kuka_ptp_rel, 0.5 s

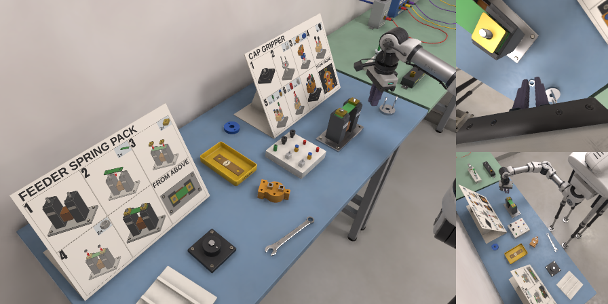R joints 87 99 -80 81 -82 101 -57, 640 -418 972, 0 0 -100, 79 -61 0, 12. Torso joints 580. Base. Camera 305 697 1736, 48 -53 -69, -74 -67 0

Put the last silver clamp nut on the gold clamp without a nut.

PTP_REL {A1 -1.93, A2 5.88, A3 0.87, A4 -0.64, A5 6.00, A6 1.61, A7 -51.71}
GRIP(0.0)
SET_torso({t1 -1.0})
